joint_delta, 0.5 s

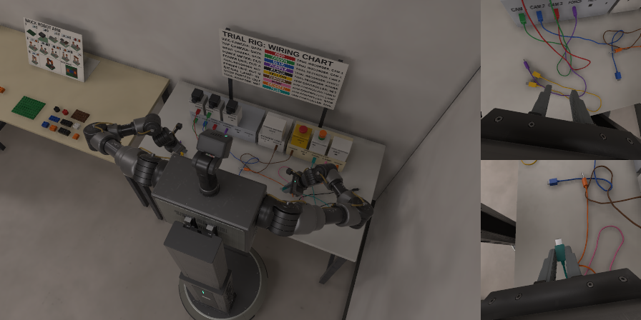R joints 44 48 -70 103 -62 -7 32, 403 -212 127, -7 49 -87, 99 14 0, 17. L joints 36 67 -56 131 -66 -36 111, 391 341 209, 34 -16 -93, -42 -91 0, 36. Torso joints 928. Base. Camera -403 -300 1874, 44 18 -88, 36 -93 -1

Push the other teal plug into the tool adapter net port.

R521572553562524473720483 L500500500500500500500500 B500500500
